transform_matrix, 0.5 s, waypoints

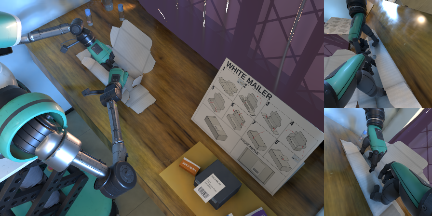R 478 -15 23, 33 28 -90, 68 59 43, 11, tips 20 29 102, 18 65 108, 7 43 74, -10 40 66, -22 39 60. L 497 84 17, 25 0 -97, 2 100 0, 48, tips 15 -4 124, 15 -89 125, 6 -44 74, -10 -40 66, -21 -39 59. Base. Camera -26 -786 1185, 39 39 -84, 70 -71 0
right matrix: -0.656 0.681 0.325 0.478 0.755 0.593 0.279 -0.015 -0.003 0.429 -0.904 0.023; gripper: 0.011; thumb: 0.020 0.029 0.102; index: 0.018 0.065 0.108; middle: 0.007 0.043 0.074; ring: -0.010 0.040 0.066; little: -0.022 0.039 0.060
left matrix: -0.969 0.020 0.247 0.497 0.020 1.000 -0.002 0.084 -0.247 0.003 -0.969 0.017; gripper: 0.048; thumb: 0.015 -0.004 0.124; index: 0.015 -0.089 0.125; middle: 0.006 -0.044 0.074; ring: -0.010 -0.040 0.066; little: -0.021 -0.039 0.059
base: 0.000 0.000 0.000

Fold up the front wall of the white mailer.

right matrix: -0.706 0.644 0.294 0.467 0.708 0.644 0.289 -0.025 -0.003 0.413 -0.911 0.044; gripper: 0.032; thumb: 0.016 0.010 0.108; index: 0.017 0.075 0.108; middle: 0.006 0.043 0.075; little: -0.021 0.039 0.060
left matrix: -0.976 0.039 0.216 0.492 0.054 0.997 0.064 0.088 -0.213 0.074 -0.974 -0.008; gripper: 0.044; thumb: 0.016 -0.003 0.124; index: 0.024 -0.081 0.127; middle: 0.006 -0.044 0.075
